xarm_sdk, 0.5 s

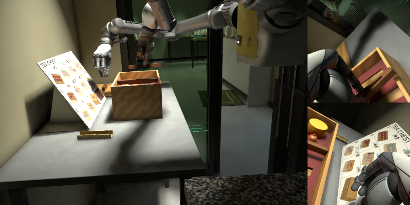R 724 -239 153, 3 8 -100, 34 93 9, 19, tips 16 33 134, 26 68 136, 7 68 135, -11 43 71. L 524 -183 200, 23 17 -96, -17 98 13, 2, tips 16 -36 134, 17 -61 136, 7 -49 68, -11 -47 60. Base. Camera 489 986 372, 0 -95 -30, -100 1 -5
right.set_servo_cartesian([723.9, -238.6, 152.8, 174.8, -0.1, 159.8])
right.set_gripper_position(159)
right.move_thumb(15.6, 32.5, 134.5)
right.move_index(25.7, 67.8, 135.7)
right.move_middle(7.0, 68.3, 135.4)
right.move_ring(-10.8, 43.0, 71.1)
left.set_servo_cartesian([523.7, -183.3, 199.8, 172.2, 14.8, -172.4])
left.set_gripper_position(19)
left.move_thumb(16.2, -36.5, 134.1)
left.move_index(17.3, -61.3, 135.9)
left.move_middle(6.6, -48.6, 67.5)
left.move_ring(-10.7, -46.7, 60.3)
base.move(0.0, 0.0, 0.0)

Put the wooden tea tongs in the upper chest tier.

right.set_servo_cartesian([724.1, -238.7, 152.7, 174.9, -0.1, 159.8])
right.move_thumb(15.1, 32.0, 134.6)
right.move_middle(7.0, 68.4, 135.4)
right.move_ring(-10.8, 43.0, 71.2)
left.set_servo_cartesian([560.6, -183.5, 139.0, 172.0, 14.9, -181.1])
left.set_gripper_position(2)
left.move_thumb(17.1, -50.6, 129.9)
left.move_index(19.6, -47.3, 130.9)
left.move_middle(6.6, -48.0, 68.1)
left.move_ring(-10.7, -46.0, 60.7)
